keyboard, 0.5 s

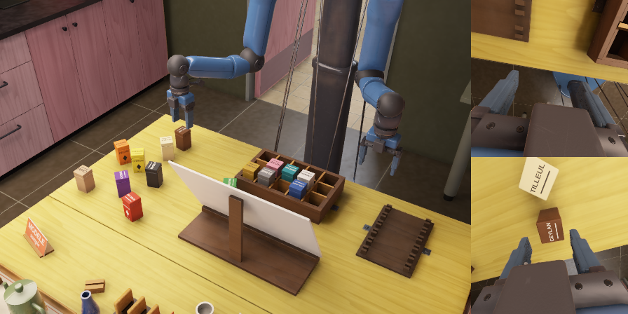R -195 956 1505, 0 100 0, -76 0 65, 62. L 455 947 1230, 0 100 0, -84 0 54, 94. Base. Camera 1074, 0 60 80, 100 0 0

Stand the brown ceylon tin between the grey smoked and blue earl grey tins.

R> a1 f7 w1
